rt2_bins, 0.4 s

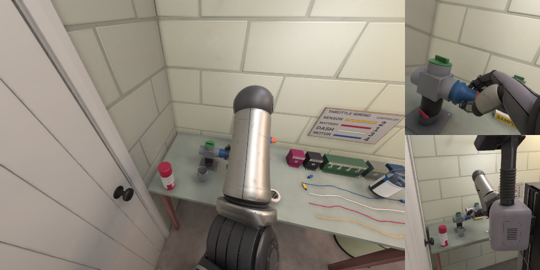R 251 -530 110, 70 -11 -71, 28 -86 42, 27, tips 13 18 104, 18 58 105, 3 58 106, -10 56 102. Base. Head -57 41. Camera 93 -74 643, 41 -63 -66, -84 -54 0

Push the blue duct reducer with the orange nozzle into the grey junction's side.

0 134 131 127 101 118 129 214 128 128 128 128 128 128 128 128 128 128 128 128 128 128 128 128 128
